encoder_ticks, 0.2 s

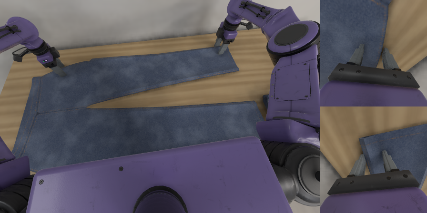R joints 104 31 36 41 -20 -85 -69, 646 -422 815, 0 0 -100, -100 0 0, 50. L joints 111 35 30 54 -23 -79 -50, 623 423 815, 0 0 -100, 96 29 0, 54. Torso joints 653. Base. Head -9 66. Camera 107 -9 1346, 41 -6 -91, -15 -99 0
3230,2399,2454,2513,1821,1076,1265,50,3314,2446,2392,2662,1792,1146,1474,54,653,0,0,2048,1950,2798

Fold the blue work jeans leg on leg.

3234,2404,2450,2527,1815,1088,1266,43,3316,2449,2389,2672,1787,1154,1474,43,653,0,0,2048,1950,2798
